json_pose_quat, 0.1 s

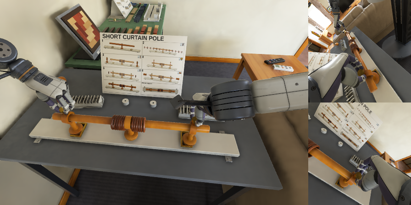R 451 -100 154, 0 0 -100, 100 6 0, 16, tips 11 30 123, 24 60 125, 7 61 125, -10 43 56, -22 42 51. L 450 368 154, 0 0 -100, 6 100 0, 16, tips 19 -31 124, 24 -62 125, 6 -62 125, -10 -43 56, -22 -41 51. Base. Camera 130 8 559, 69 7 -72, 10 -100 0
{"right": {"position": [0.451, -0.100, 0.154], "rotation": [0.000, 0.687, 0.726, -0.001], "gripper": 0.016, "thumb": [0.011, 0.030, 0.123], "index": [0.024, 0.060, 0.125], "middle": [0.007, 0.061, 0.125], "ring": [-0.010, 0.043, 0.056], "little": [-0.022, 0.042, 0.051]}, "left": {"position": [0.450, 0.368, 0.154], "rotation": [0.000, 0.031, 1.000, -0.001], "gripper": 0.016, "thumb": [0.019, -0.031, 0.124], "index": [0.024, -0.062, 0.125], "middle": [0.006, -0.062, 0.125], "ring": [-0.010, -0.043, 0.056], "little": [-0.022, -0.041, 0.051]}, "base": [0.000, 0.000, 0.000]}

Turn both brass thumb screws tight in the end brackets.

{"right": {"rotation": [0.000, 0.718, 0.696, -0.001], "gripper": 0.001, "thumb": [0.023, 0.053, 0.115], "index": [0.022, 0.050, 0.121], "middle": [0.006, 0.050, 0.120], "ring": [-0.010, 0.044, 0.056], "little": [-0.021, 0.041, 0.052]}, "left": {"position": [0.449, 0.367, 0.155], "rotation": [0.000, 0.033, 0.999, -0.001], "gripper": 0.020, "thumb": [0.019, -0.028, 0.124], "index": [0.024, -0.065, 0.125], "middle": [0.006, -0.065, 0.125], "little": [-0.021, -0.041, 0.052]}}
